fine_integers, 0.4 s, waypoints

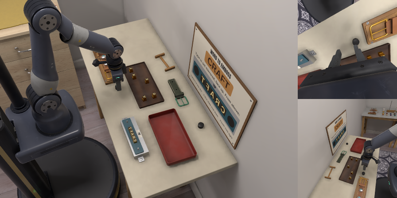R 384 36 67, 1 0 -100, 21 98 0, 42. Base. Camera 116 -862 1117, 27 56 -78, 90 -44 0
38440,3601,6661,3276,31182,-57,4223,0,0,0

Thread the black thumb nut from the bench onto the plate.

39082,7020,4886,1552,31287,66,4223,-7,0,1
